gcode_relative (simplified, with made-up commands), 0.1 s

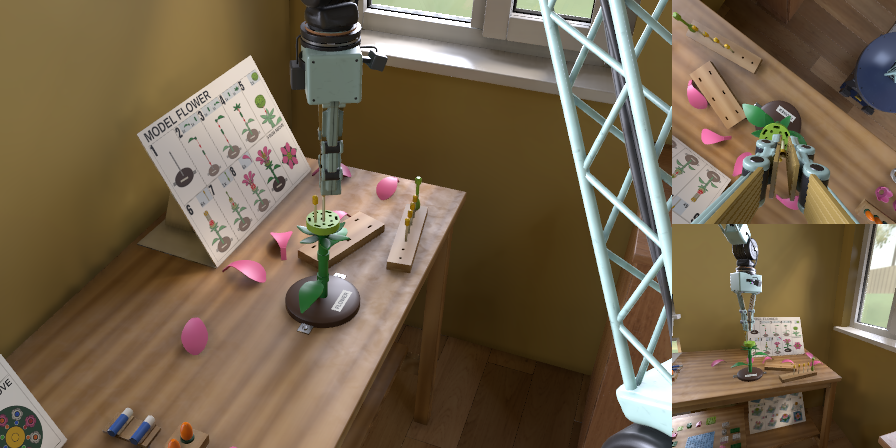R 597 -424 277, 0 0 -100, -48 88 0, 8. Base. Camera 181 591 943, 31 -77 -57, -93 -38 1

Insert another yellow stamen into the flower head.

G91 G1 X-0.1 Y0.0 Z-1.4 A0.0 B0.0 C0.0 S0.3
